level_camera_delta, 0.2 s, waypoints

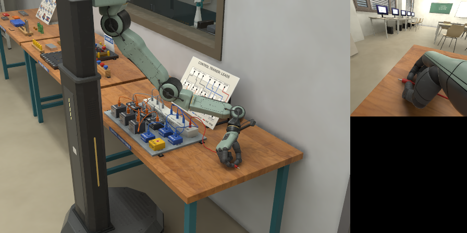R 277 1077 1673, 26 85 -46, -79 -9 -60, 0, tips 22 42 128, 25 66 131, 8 53 78, -13 50 70. Base. Camera 1078, 0 44 90, 100 -1 0

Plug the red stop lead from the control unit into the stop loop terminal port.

R500491500500500500500t501504499i501495498m500500499r500501498 B500500500
